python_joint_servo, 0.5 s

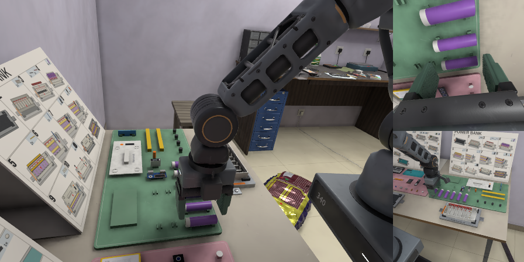R joints -3 29 111 0 40 85, 486 22 848, 0 -1 -100, -99 -15 1, 74. Torso joints 450. Base. Camera 555 385 1192, -10 -89 -44, -99 7 9
arm.servo_j([-0.054, 0.509, 1.935, -0.008, 0.704, 1.476])
arm.gripper.move(0.074)
torso.move(0.450)
base.move(0.000, 0.000, 0.000)

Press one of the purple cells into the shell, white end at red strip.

arm.servo_j([-0.055, 0.531, 1.937, -0.007, 0.677, 1.476])
